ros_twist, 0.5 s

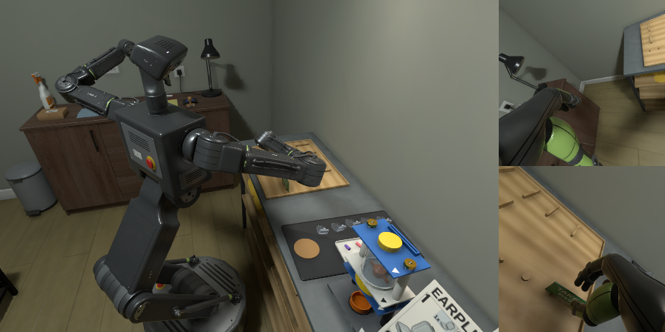R 466 -191 77, -1 -1 -100, 82 -57 -1, 22, tips 15 28 124, 24 66 125, 6 65 125, -10 40 66, -21 39 60. L 314 484 384, 0 0 -100, -100 0 0, 96, tips 15 12 123, 21 -106 124, 4 -106 125, -13 -107 122, -28 -104 102. Base. Camera -415 -793 815, 61 57 -55, 67 -74 -3

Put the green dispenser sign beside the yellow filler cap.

right_twist: {linear: {x: 0.000, y: -0.001, z: -0.044}, angular: {x: 0.00, y: 0.00, z: 0.00}}
right_gripper: {position: 0.023}
right_thumb: {thumb_x: 0.000, thumb_y: 0.000, thumb_z: 0.000}
right_index: {index_x: 0.000, index_y: 0.000, index_z: 0.000}
right_middle: {middle_x: 0.000, middle_y: 0.000, middle_z: 0.000}
right_ring: {ring_x: 0.000, ring_y: 0.000, ring_z: 0.000}
right_little: {little_x: 0.000, little_y: 0.000, little_z: 0.000}
left_twist: {linear: {x: 0.000, y: 0.000, z: 0.000}, angular: {x: 0.00, y: 0.00, z: 0.00}}
left_gripper: {position: 0.096}
left_thumb: {thumb_x: 0.000, thumb_y: 0.000, thumb_z: 0.000}
left_index: {index_x: 0.000, index_y: 0.000, index_z: 0.000}
left_middle: {middle_x: 0.000, middle_y: 0.000, middle_z: 0.000}
left_ring: {ring_x: 0.000, ring_y: 0.000, ring_z: 0.000}
left_little: {little_x: 0.000, little_y: 0.000, little_z: 0.000}
cmd_vel: {linear: {x: 0.000, y: 0.000}, angular: {z: 0.000}}
